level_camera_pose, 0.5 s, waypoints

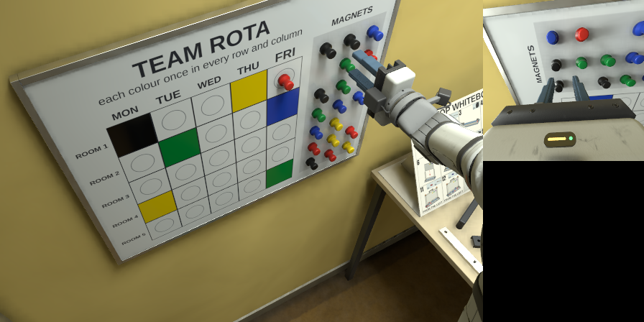R 209 550 679, -46 1 89, 0 100 -1, 35. Camera 1880, -3 78 63, 100 4 0
R552637420454501589500600499035

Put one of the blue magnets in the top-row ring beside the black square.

R569634430454500589500600500035
